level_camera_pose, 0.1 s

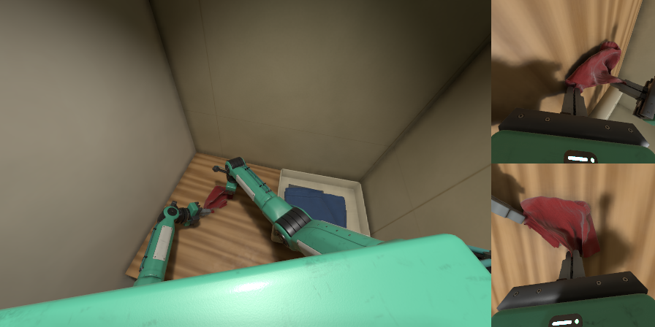R -78 850 480, -16 99 -5, 13 7 99, 2. L -190 886 384, 64 65 40, 50 -75 42, 2. Base. Head -9 52. Camera 905, 0 79 62, 100 0 0
R481713370484599495513507599002 L452721346564565540550425542002 B500500500 E500500

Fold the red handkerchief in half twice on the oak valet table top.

R481711370484599497513505599005 L452721346564565540550425542000 E501501
